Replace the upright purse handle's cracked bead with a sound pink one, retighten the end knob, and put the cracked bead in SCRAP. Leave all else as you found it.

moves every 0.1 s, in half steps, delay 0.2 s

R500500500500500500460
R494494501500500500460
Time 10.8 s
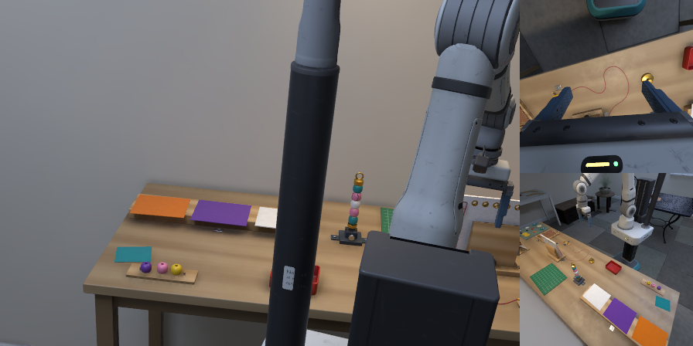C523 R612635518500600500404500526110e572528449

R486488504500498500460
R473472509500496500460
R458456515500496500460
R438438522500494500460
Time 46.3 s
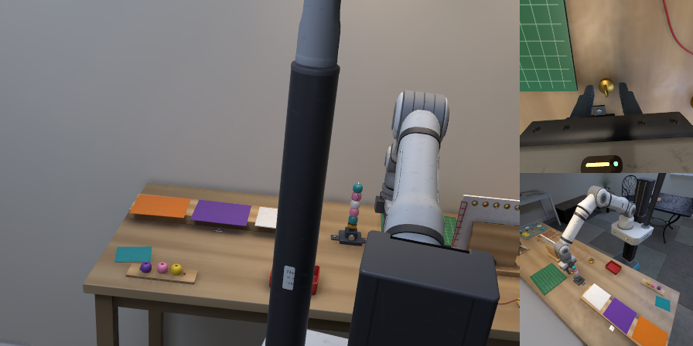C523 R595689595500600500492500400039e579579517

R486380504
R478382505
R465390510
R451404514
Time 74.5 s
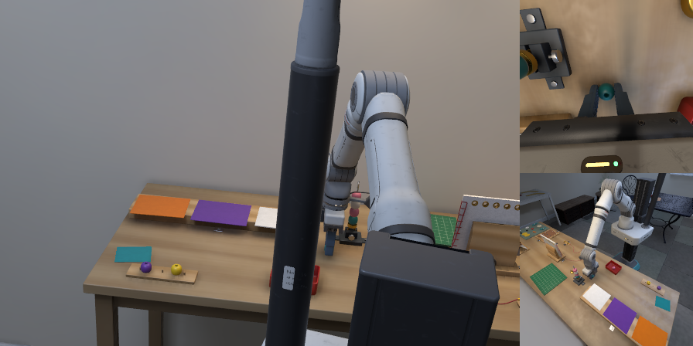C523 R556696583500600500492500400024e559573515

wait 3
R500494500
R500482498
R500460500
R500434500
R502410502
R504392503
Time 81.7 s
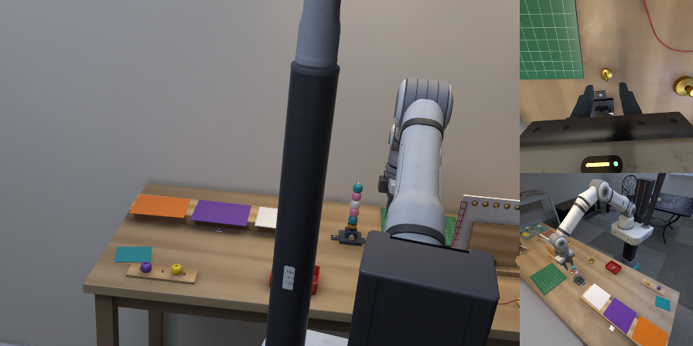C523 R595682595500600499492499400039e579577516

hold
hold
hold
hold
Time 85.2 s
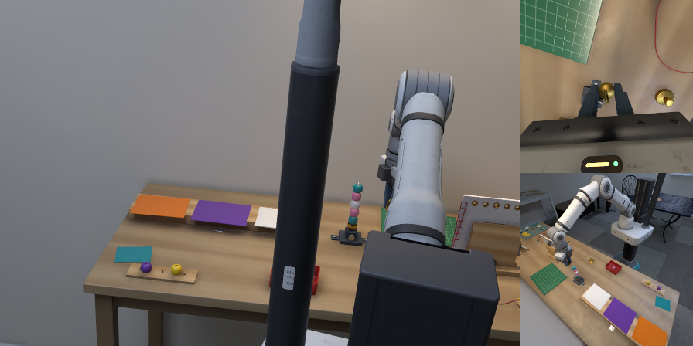C523 R593664595500600500535500406024e577567510

R434440518500444498500
R426472521500454500500
R428496521498468500500
R444510517500482500500
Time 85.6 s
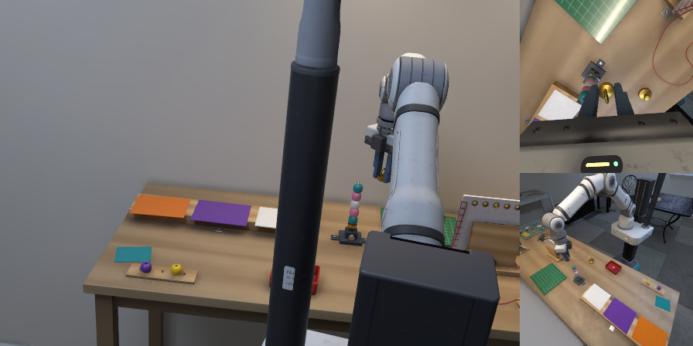C523 R582648598501600500568500427024e570565509

R469522508
R488520502
hold
hold
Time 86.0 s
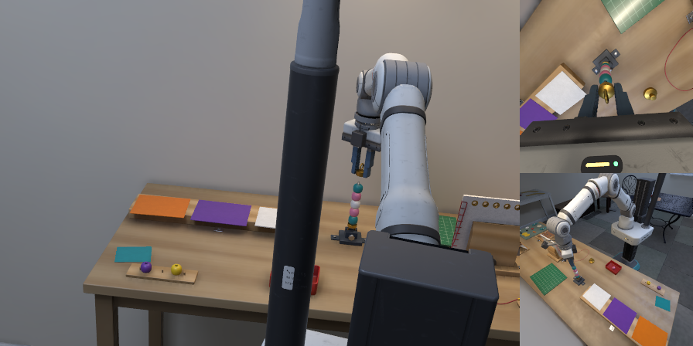C523 R572650601501600500576499435024e567567511

hold
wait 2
R502504502
R502510502
R502514502
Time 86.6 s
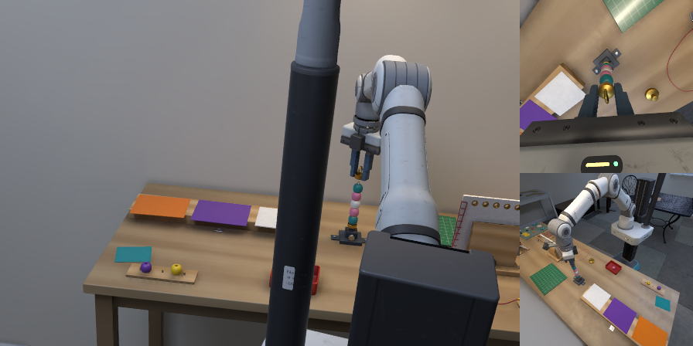C523 R572651601500600500576500435024e567567512

R500514500
R500512498
R500512498
hold
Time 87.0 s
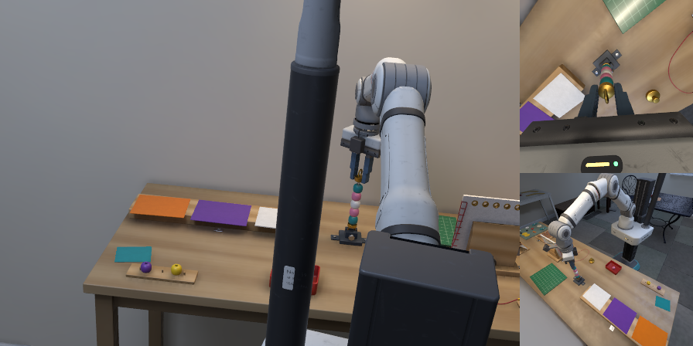C523 R572654602500600500576500435024e567568512

R502504500500500500500
hold
hold
R502502500500522500500
R502502500500550500500
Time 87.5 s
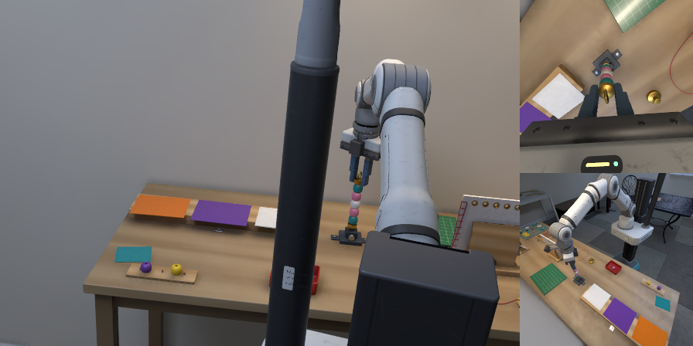C523 R572655601500600500576500435024e567568512

R502502500500582500500
R502502502500604500500
R502502502500616502500
R502502502500620502500
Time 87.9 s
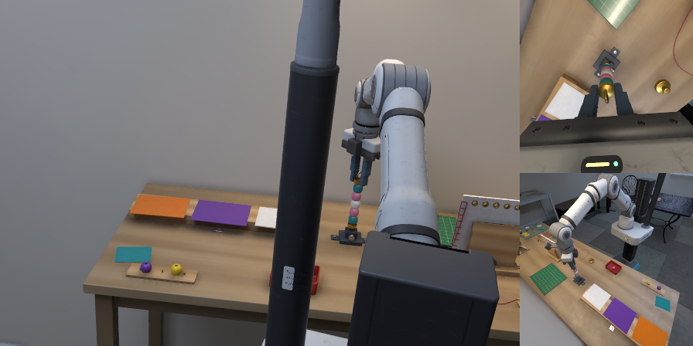C523 R572655601500600500545500411024e567569513

R502502500502620500500
R502502500502620500500
R502502500500620500500
R502502500500620502500
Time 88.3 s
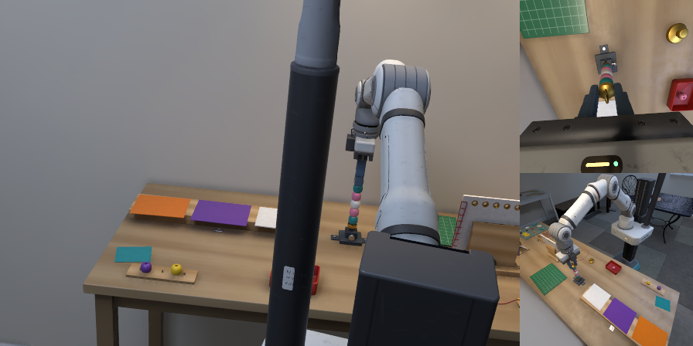C523 R572655602500600500465500406024e567568513

R502502500500620500500
R502502500500620500500
R502502500500618500500
R502502500500618500500
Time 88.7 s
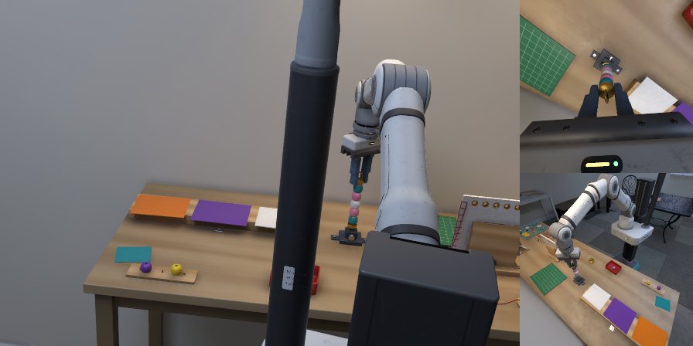C523 R572655602500600500407500462024e567569513

R502502500500620502500
R502502500500620502500
R502502500500620500500
R502502500500620500500
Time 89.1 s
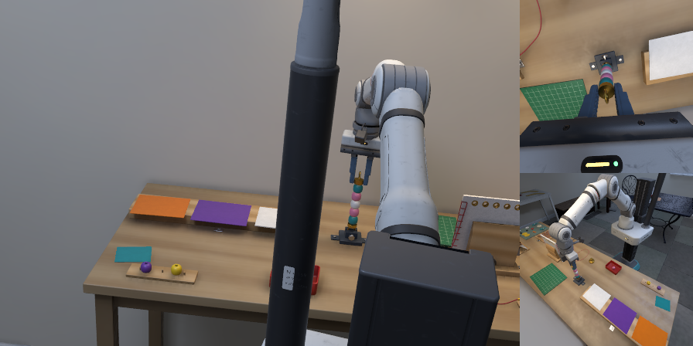C523 R572655602500600500410500543024e567569513

R502502500502620500500
R502502500502618500500
R502502500502618500500
R502502500500620502500
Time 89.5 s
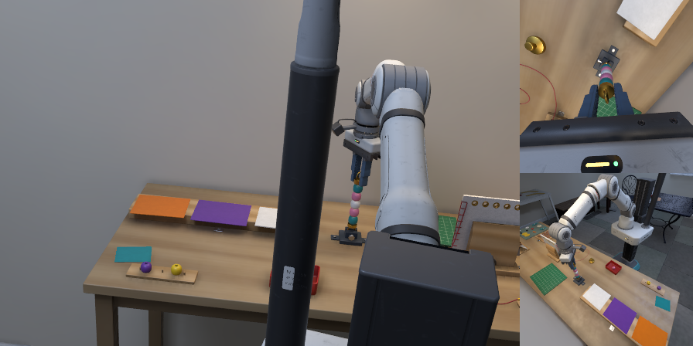C523 R572655601500600500470500595024e567569513

R500502500502620502500
R500502500502616500500
R500502500500600500500
R500502500500580500500
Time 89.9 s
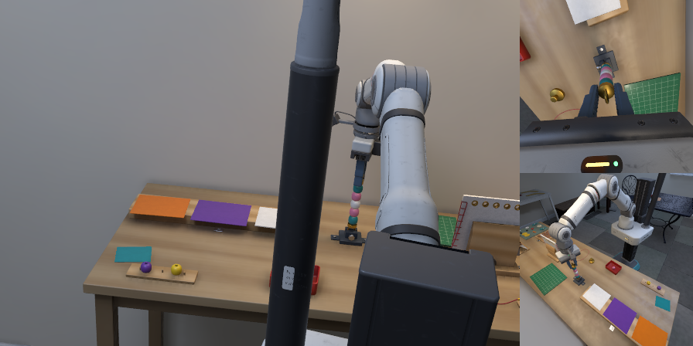C523 R572655601500600500550500587024e567569513

R500502500500546500500
R500502500500518500500
hold
hold
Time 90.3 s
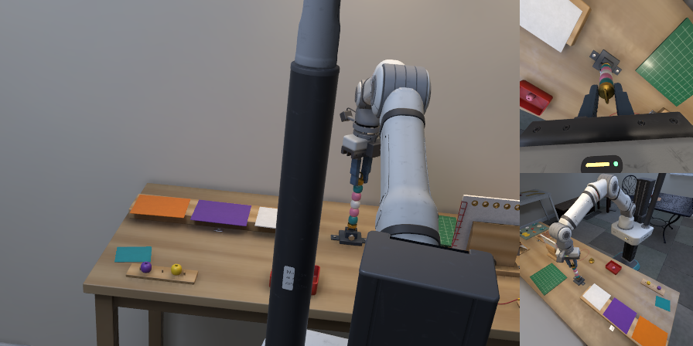C523 R572655601500600500583500555024e567569513

R500502500500500500510
R500502500500500500509
R500500500
hold
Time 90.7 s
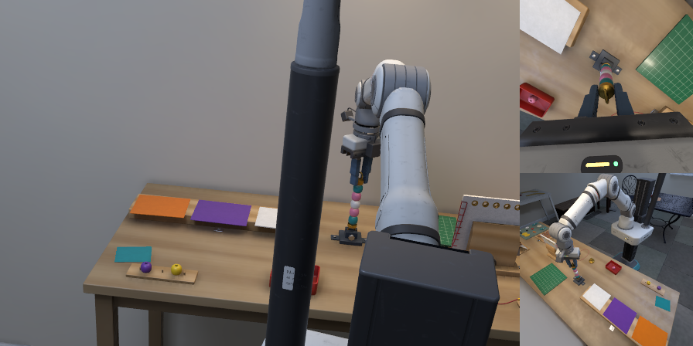C523 R572655601500600500584500554029e567569513

hold
hold
R500500500500496500500
R500500500500476500500
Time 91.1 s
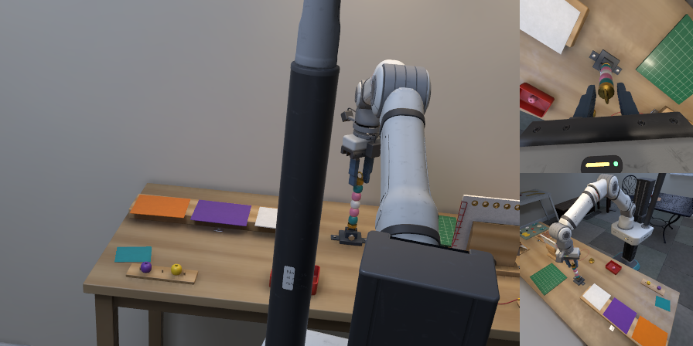C523 R572655601500600500584500555033e567569513

R500498500500452500500
R500498500500422500500
R500500500500398500500
R500500500500384500500
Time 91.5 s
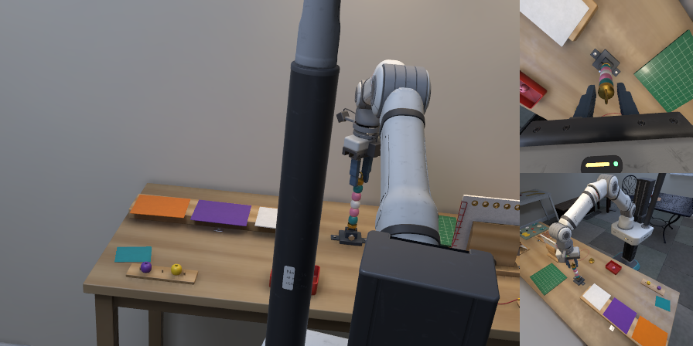C523 R572655601500600500556500583033e567569513

R500500500500382500500
R500498498500382500500
R500500498500382500500
R500500500500380498500
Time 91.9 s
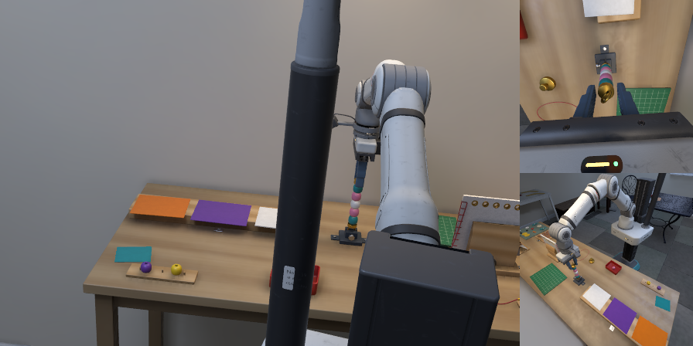C523 R572655601500600500487500599033e567569513

R502500500500382498500
R500500500500382500500
R500498498500382500500
R500500500500382500500
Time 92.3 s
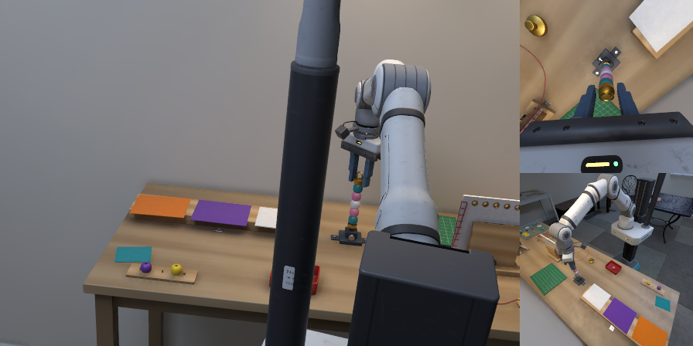C523 R572655601500600500413500549033e567568512

R500500500500382498500
R500500500500382498500
R500498500500380498500
R500498498500380500500
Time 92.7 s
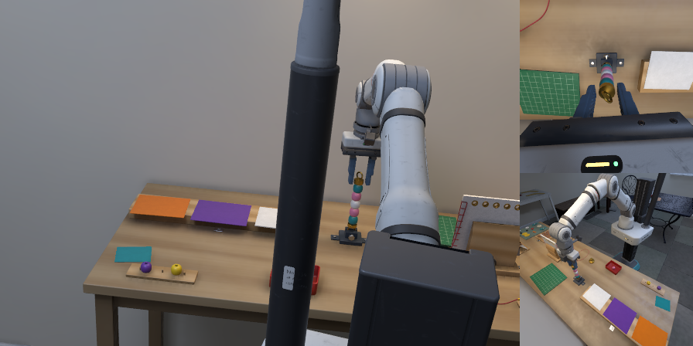C523 R572655602500600500402500479033e567568512

R500500498498382500500
R500500500500382498500
R500500500500382498500
R500498500500382500500
